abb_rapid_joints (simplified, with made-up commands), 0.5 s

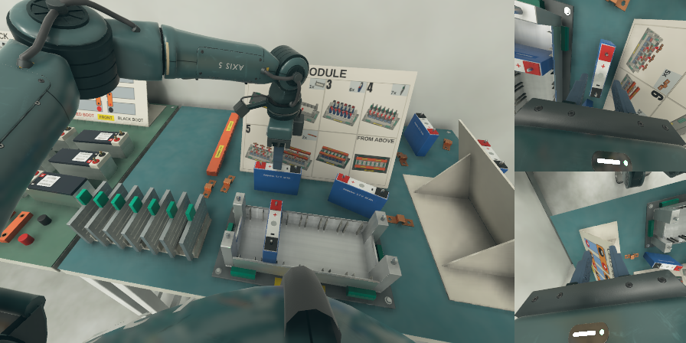R joints 110 92 -89 124 -78 108 34, 304 -398 230, 0 0 -100, -1 100 0, 33. L joints 103 11 -112 74 -72 75 -32, 521 30 123, 0 0 -100, 100 0 0, 45. Torso joints 403. Base. Head 10 46. Camera 109 13 492, 69 12 -72, 17 -99 0
T_ROB_R: MoveAbsJ [110.1,92.2,-88.5,124.2,-78.1,108.2,33.6], v10, fine, tool0;
T_ROB_R: g_MoveTo 32.7;
T_ROB_L: MoveAbsJ [103.0,11.0,-111.9,74.3,-72.0,75.4,-31.6], v10, fine, tool0;
T_ROB_L: g_MoveTo 44.5;
Set_torso [402.7];
Set_base [0.0,0.0,0.0];
Set_head [9.6,45.8];

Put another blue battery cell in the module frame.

T_ROB_R: MoveAbsJ [110.1,92.1,-88.5,124.2,-78.2,108.3,33.8], v10, fine, tool0;
T_ROB_L: MoveAbsJ [101.2,10.5,-112.6,73.5,-73.1,73.9,-32.1], v30, fine, tool0;
